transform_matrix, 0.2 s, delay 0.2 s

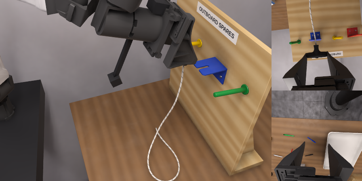R 399 -301 81, 1 -1 -100, -7 100 -1, 75. L 522 114 322, 93 11 -34, -12 99 1, 64. Camera 325 -321 644, 16 72 -68, 97 -22 -1
right matrix: -0.998 -0.066 0.011 0.399 -0.066 0.998 -0.010 -0.301 -0.011 -0.011 -1.000 0.081; gripper: 0.075
left matrix: -0.344 -0.116 0.932 0.522 -0.027 0.993 0.113 0.114 -0.939 0.013 -0.345 0.322; gripper: 0.064

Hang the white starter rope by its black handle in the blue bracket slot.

left matrix: -0.342 -0.119 0.932 0.526 -0.031 0.993 0.115 0.114 -0.939 0.011 -0.344 0.319; gripper: 0.054
